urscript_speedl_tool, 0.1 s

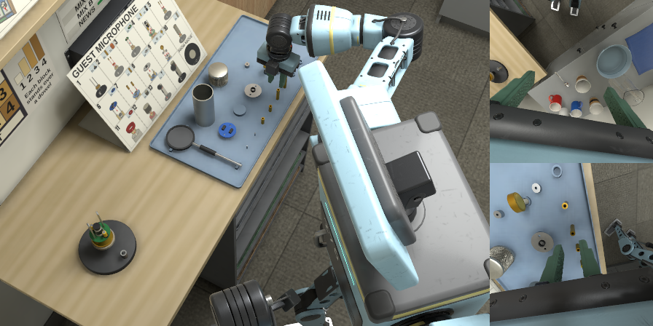R 100 1363 1050, 0 100 0, 87 0 -50, 25. L -2 1010 222, 0 100 0, 24 0 -97, 110. Base. Camera 1464, 1 87 49, 100 -1 0

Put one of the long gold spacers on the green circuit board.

speedl(in_tool([0.003, 0.003, 0.011, 0.00, 0.00, 0.00]), a=5) # right
rq_move(196) # right
speedl(in_tool([0.000, 0.000, 0.000, 0.00, 0.00, 0.00]), a=5) # left
rq_move(0) # left
set_base([0.000, 0.000, 0.00])
